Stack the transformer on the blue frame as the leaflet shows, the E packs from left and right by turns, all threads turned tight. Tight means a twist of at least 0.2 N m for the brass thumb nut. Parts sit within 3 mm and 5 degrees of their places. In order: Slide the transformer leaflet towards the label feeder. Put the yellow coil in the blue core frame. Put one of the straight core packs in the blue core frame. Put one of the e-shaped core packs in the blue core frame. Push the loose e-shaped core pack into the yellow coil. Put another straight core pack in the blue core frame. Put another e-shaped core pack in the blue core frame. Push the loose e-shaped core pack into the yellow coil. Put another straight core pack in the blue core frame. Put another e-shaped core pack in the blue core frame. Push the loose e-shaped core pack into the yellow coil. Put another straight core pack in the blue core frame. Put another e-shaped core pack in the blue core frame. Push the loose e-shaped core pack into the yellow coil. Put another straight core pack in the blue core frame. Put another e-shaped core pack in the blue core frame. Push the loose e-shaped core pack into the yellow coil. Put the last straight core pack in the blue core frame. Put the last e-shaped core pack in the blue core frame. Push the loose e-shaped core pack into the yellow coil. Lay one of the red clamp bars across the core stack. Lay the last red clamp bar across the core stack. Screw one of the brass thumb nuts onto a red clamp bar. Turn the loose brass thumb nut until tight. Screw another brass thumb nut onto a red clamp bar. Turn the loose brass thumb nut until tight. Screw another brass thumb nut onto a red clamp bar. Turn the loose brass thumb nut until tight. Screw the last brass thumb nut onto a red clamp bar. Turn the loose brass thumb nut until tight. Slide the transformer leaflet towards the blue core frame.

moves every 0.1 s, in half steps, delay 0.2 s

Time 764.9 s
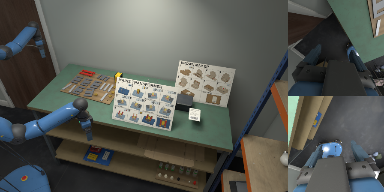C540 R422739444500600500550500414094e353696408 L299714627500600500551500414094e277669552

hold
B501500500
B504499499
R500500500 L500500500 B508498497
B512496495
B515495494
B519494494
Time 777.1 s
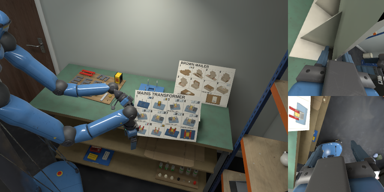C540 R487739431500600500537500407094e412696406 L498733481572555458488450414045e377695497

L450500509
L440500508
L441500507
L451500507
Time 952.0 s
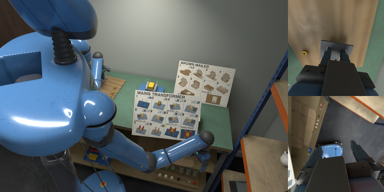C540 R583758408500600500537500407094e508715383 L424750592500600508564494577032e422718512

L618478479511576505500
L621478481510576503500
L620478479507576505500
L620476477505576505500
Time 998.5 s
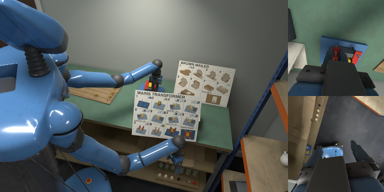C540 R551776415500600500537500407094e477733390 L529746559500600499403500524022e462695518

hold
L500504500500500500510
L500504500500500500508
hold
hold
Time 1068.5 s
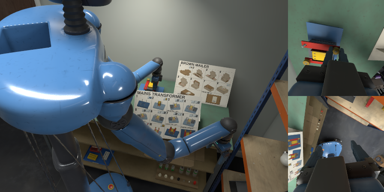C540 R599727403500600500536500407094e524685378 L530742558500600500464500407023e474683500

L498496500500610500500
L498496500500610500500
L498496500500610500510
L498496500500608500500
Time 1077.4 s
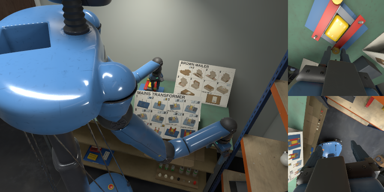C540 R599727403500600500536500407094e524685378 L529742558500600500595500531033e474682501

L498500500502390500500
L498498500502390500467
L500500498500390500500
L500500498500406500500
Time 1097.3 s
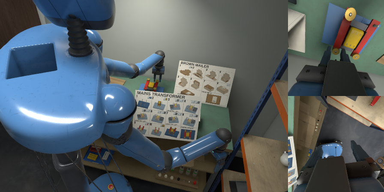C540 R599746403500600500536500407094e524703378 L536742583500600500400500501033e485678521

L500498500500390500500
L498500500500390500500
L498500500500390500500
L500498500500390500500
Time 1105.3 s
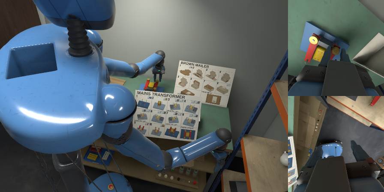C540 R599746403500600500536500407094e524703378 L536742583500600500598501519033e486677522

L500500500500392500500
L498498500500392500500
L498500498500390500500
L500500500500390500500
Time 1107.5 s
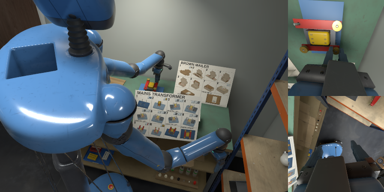C540 R599746403500600500536500407094e524703378 L536742583500600499538501592022e486677521

L500498500500610500500
L500498500500610500500
L500498500500610500500
L500498500500610500500
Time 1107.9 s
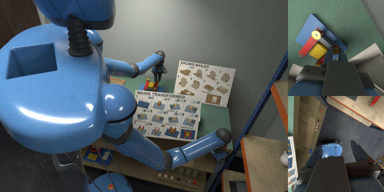C540 R599746403500600500536500407094e524703378 L536742583499600500594501533022e486677521

L500498500500610500500
L500498500500608500500
L498498500500610500500
L498498500500610500500
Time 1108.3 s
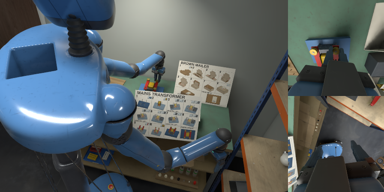C540 R599746403500600500536500407094e524703378 L536742583499600500582501443022e486678521

L500498500500610500500
L500498500500610500500
L500498500500610500500
L500498500500610500500
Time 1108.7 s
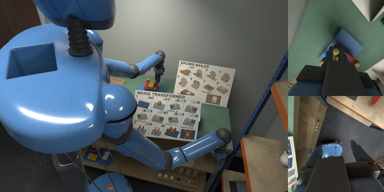C540 R599746403500600500536500407094e524703378 L536743583500600501513501401022e486678521

L500498500500610500500
L500498500500608500500
L500498500500608500500
L500498500500610500500
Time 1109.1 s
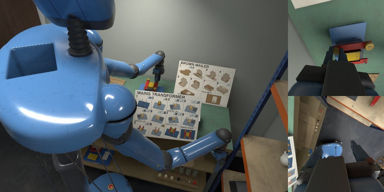C540 R599746403500600500536500407094e524703378 L536743583500600501435500424022e486678521

L500498500500610500511
L500498500500610500500
L500498500500594500500
L500496500500518500500
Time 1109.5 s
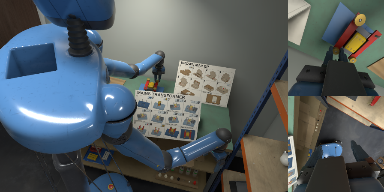C540 R599746403500600500536500407094e524703378 L536743583500600500400500496022e485678521

L498498498500434500500
L498500498500396500500
L498500498500392500500
L500500500500392500500
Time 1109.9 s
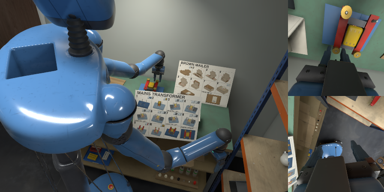C540 R599746403500600500536500407094e524703378 L536742584501600500402500521033e485678521

L500500500500390500500
L500498500500390500500
L500500500500390500500
L500500500500390500500
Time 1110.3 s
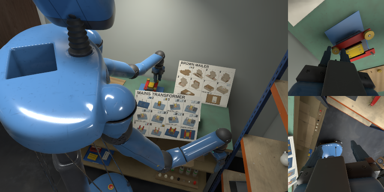C540 R599746403500600500536500407094e524703378 L536742583500600501418501442033e485678521

L500498498500392500500
L498498498500392500500
L498500500500390500500
L500500500500390500500
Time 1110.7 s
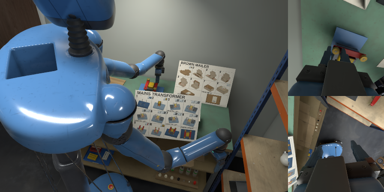C540 R599746403500600500536500407094e524703378 L536742583500600501498501400033e486678521

L500498500500390500500
L500498500500390500500
L500500500500390500500
L500500498500390498500
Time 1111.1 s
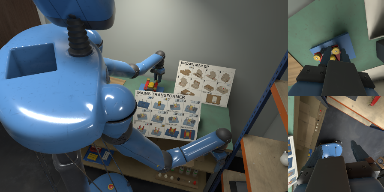C540 R599746403500600500536500407094e524703378 L536742583499600500573501432033e486678521

L498500498500392498500
L498500500500390500500
L500498500500390500500
L500498500500392500500
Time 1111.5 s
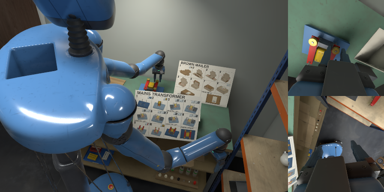C540 R599746403500600500536500407094e524703378 L536742583500600500600500508033e486678521

L500500500500392500500
L500500500500390500500
L500498500500390500500
L500498500500390500500
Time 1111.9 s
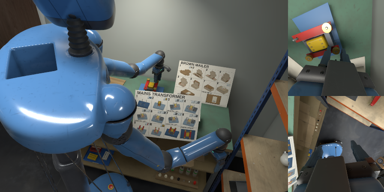C540 R599746403500600500536500407094e524703378 L536742583500600500569500573033e486677521

L500500500500390500467
L500500498500390500500
L500498500500398500500
L500500500500438500500
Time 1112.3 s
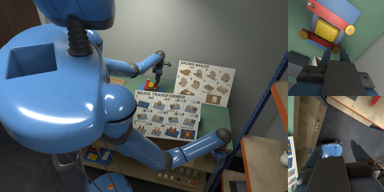C540 R599746403500600500536500407094e524703378 L536742583500600499482501598033e486677522

L498500500500478500500
hold
hold
hold
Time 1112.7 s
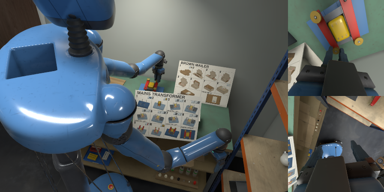C540 R599746403500600500536500407094e524703378 L536742583500600500438501578023e486678521

hold
L500500498500546500500
L500500498500592500500
L500500500500608500500
L500500500500610500500
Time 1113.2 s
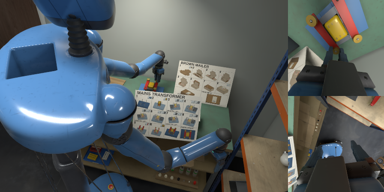C540 R599746403500600500536500407094e524703378 L536742583500600500449500586022e486678521

L500500500500610500500
L500498500500610500500
L500498498500610500500
L500498498500610500500
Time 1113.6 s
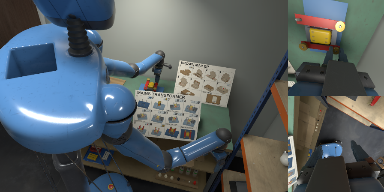C540 R599746403500600500536500407094e524703378 L536742583500600500528500596022e486677522

L500498498500610500500
L500498498500610500500
L500498498500610500500
L500498498500610500500
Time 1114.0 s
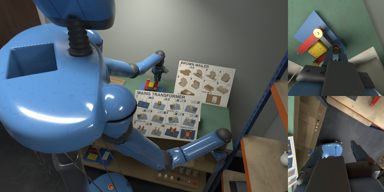C540 R599746403500600500536500407094e524703378 L536742584500600500590500543022e486678521

L498498498500610500500
L498498498500610500500
L498498498500610500500
L500498498500610500500
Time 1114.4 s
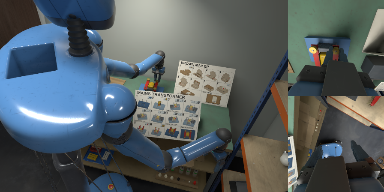C540 R599746403500600500536500407094e524703378 L536742584500600500588500452022e486678521

L500498500500610500500
L500498500500612500500
L500498500500612500500
L500498500500610500500
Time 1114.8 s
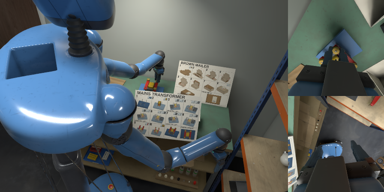C540 R599746403500600500536500407094e524703378 L536742583500600500524500403024e485678521

L500500500500610500500
L500500500500612500500
L500498500500612500500
L500498500500610500500
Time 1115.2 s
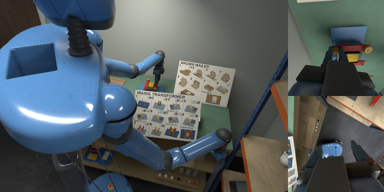C540 R599746403500600500536500407094e524703378 L536742583500600500445500417024e485678521

L500500500500610500500
L500500500500612500509
L500500498500612500500
L500498498500596498500
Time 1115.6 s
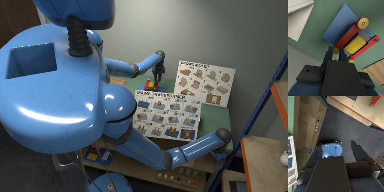C540 R599746403500600500536500407094e524703378 L536742584500600500401500485024e486677521

L500498500500518498500
L498500500502436500500
L498500500500398502500
L500500500500392500500
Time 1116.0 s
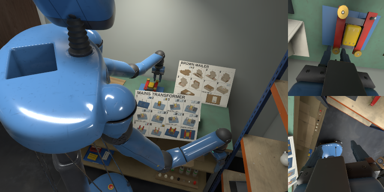C540 R599746403500600500536500407094e524703378 L536742583501600500402501521033e485678521

L500498500500392500500
L500500498500390500500
L500498500500390500500
L498500500500390500500
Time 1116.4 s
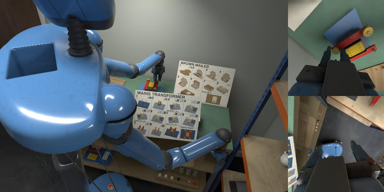C540 R599746403500600500536500407094e524703378 L536742583500600500418500442033e485678521

L498500500500390500500
L500498500500392500500
L500498500500390500500
L500500500500390500500
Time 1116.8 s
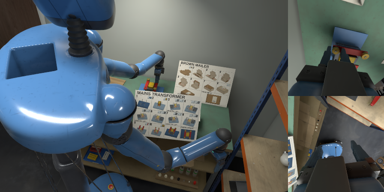C540 R599746403500600500536500407094e524703378 L536742583500600500488500401033e485678521

L500500498500392500500
L500498500500390500500
L500500500500390500500
L498500500500390500500
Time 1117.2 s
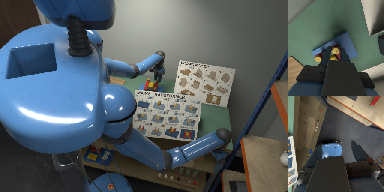C540 R599746403500600500536500407094e524703378 L536742583500600500557500418033e486678521

L498498498500390500500
L500498500500392500500
L500500500500390500500
L500500500500390500500
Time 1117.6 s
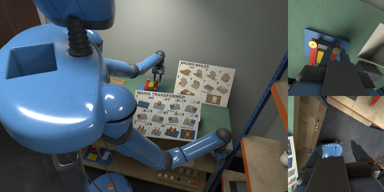C540 R599746403500600500536500407094e524703378 L536742583499600500600501498033e486678521

L500500498500390500500
L500498500500390500500
L500500500500392500500
L500498500500392500467
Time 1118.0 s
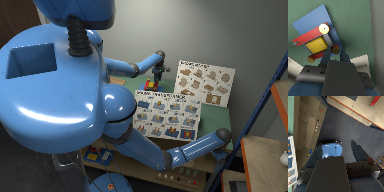C540 R599746403500600500536500407094e524703378 L536742583500600500568501573033e486677522

L500498498500390500500
L498500500502406500500
L498500500502482500500
L500500498500564500500
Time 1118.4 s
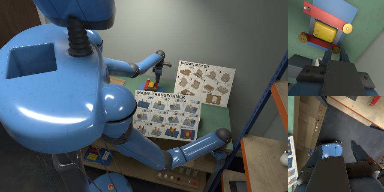C540 R599746403500600500536500407094e524703378 L536742583500600499502501600029e486677522

L500500500500600500500
L500500500500606500500
L500500498500608500500
L500500498500610500500
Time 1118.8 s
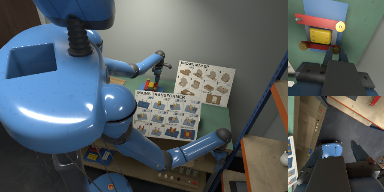C540 R599746403500600500536500407094e524703378 L536742584500600500537500593024e486678521

L500500498498610500500
L498500500498608500500
L498498500500608500500
L500498500500608500500
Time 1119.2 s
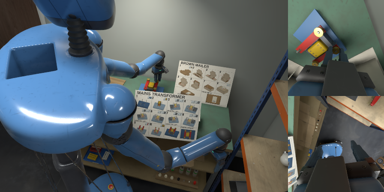C540 R599746403500600500536500407094e524703378 L536742583500600500593500537024e486678521

L500498500500608500500
L500498500500608500500
L500498498500610500500
L498500500500610500500
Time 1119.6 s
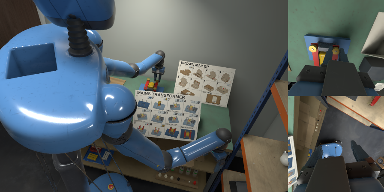C540 R599746403500600500536500407094e524703378 L536742583500600500591500458024e486677522

L500500500500610500500
L500500500500608500500
L500498500500608500500
L500498500500608500500
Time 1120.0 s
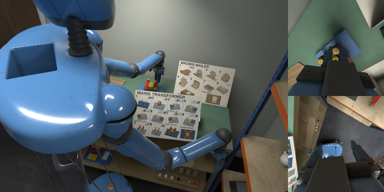C540 R599746403500600500536500407094e524703378 L536742583500600500531500405024e486677521

L500500500500608500500
L500500500500608500500
L498498500500608498500
L498498500500610498500
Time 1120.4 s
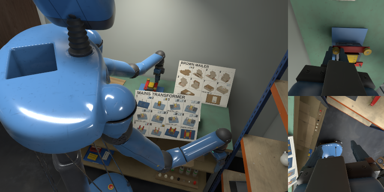C540 R599746403500600500536500407094e524703378 L536742583500600500452500412024e486677521

L500500500500608500500
L500500498500600500500
L500500498500562500500
L500500500500522500500
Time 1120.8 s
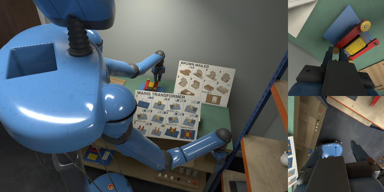C540 R599746403500600500536500407094e524703378 L536742584500600500403500475024e486678521

L500498500500504500500
hold
hold
L500498500500538500500
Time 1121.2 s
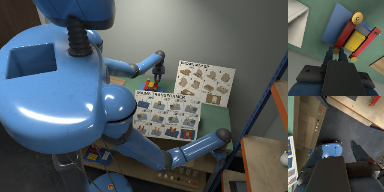C540 R599746403500600500536500407094e524703378 L536742583500600500400500493023e486678521

L500498500500570500500
L500500500500552500500
hold
hold
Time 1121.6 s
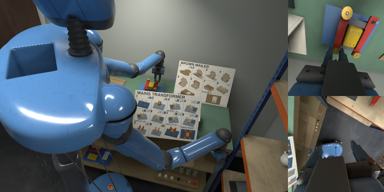C540 R599746403500600500536500407094e524703378 L536742583500600500403500523023e486677521

hold
L500500498500502498510
L500500498500502498509
L500500500500502500500
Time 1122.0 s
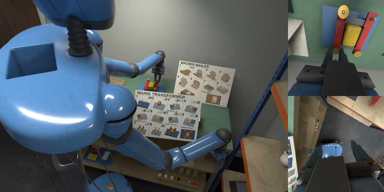C540 R599746403500600500536500407094e524703378 L536742583500600500404500527023e486677522

hold
hold
hold
L498498500
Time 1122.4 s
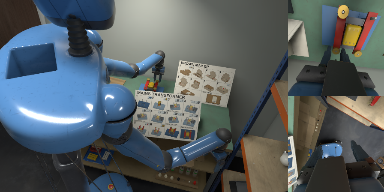C540 R599746403500600500536500407094e524703378 L536742583500600500404500528032e486677521

hold
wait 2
R500496500 L500494498
R500482500e500482500 L500482498e500484498
R498466500e500464500 L500466500e500464500
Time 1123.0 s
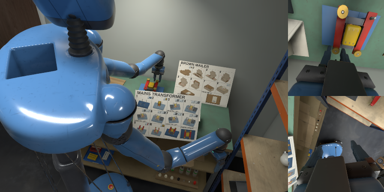C540 R599746403500600500536500407094e524703378 L536742583500600500404500528032e486678521

R498456498e500456500 L500456500e500456500
R498458498e500458500 L498458498e500460500
R500466500e500462500 L498466498e500462500
R500482500e500478500 L500480500e500478500
